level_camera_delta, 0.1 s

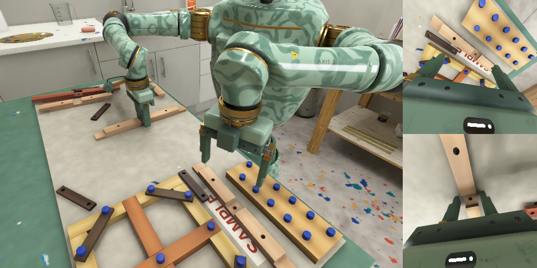R -188 430 654, 0 100 0, -57 0 82, 46. L 65 331 332, 0 100 0, 85 0 -53, 110. Base. Camera 454, 1 60 80, 100 -1 0

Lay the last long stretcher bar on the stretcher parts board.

R500479501 L501504498500489500460
